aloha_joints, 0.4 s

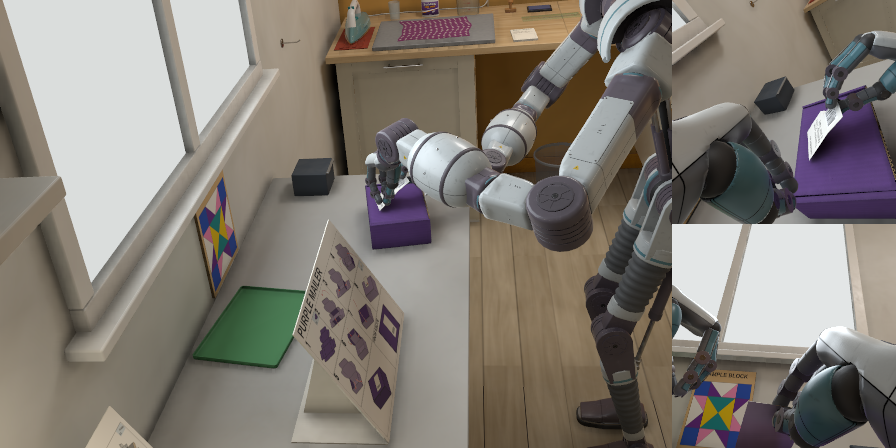R joints 37 41 -73 112 -76 -55 134, 607 -1 959, 80 49 -35, 49 -19 85, 0, tips 22 55 152, 30 71 153, 6 66 153. L joints 55 53 -51 109 73 -56 -12, 648 163 990, 6 -8 -100, -57 82 -10, 0, tips 21 -49 153, 30 -64 155, 6 -63 154. Torso joints 550. Base. Camera 397 1989 1941, 18 -86 -48, -98 -15 -11
[0.962, 0.919, -0.885, 1.899, 1.280, -0.979, -0.214, 0.00, 0.021, -0.049, 0.153, 0.030, -0.064, 0.155, 0.006, -0.063, 0.154, 0.652, 0.714, -1.276, 1.960, -1.323, -0.967, 2.331, 0.00, 0.022, 0.055, 0.152, 0.030, 0.071, 0.153, 0.006, 0.066, 0.153, 0.550, 0.000, 0.000, 0.000]

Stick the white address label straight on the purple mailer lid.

[1.043, 0.783, -0.942, 1.808, 1.283, -1.082, -0.285, 0.00, 0.021, -0.052, 0.152, 0.030, -0.061, 0.153, 0.006, -0.062, 0.153, 0.625, 0.705, -1.285, 1.915, -1.378, -0.971, 2.383, 0.00, 0.022, 0.057, 0.150, 0.030, 0.069, 0.153, 0.006, 0.065, 0.153, 0.550, 0.000, 0.000, 0.000]
